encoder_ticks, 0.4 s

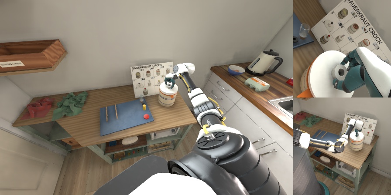R joints 28 48 73 56 -71 -23, 517 -552 996, 0 -2 -100, 99 16 0, 26, tips 17 17 124, 16 72 125, 6 43 74, -10 40 66, -21 39 59. Torso joints 431. Base. Head -32 46. Camera 61 -49 1535, 59 -36 -72, -53 -85 0
2368,2598,2882,2686,1236,1788,26,17,17,124,16,72,125,6,43,74,-10,40,66,-21,39,59,431,0,0,2048,1685,2572

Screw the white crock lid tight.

2399,2597,2841,2724,1212,1700,9,17,36,120,17,56,121,6,43,71,-10,40,63,-21,39,57,431,0,0,2048,1686,2572
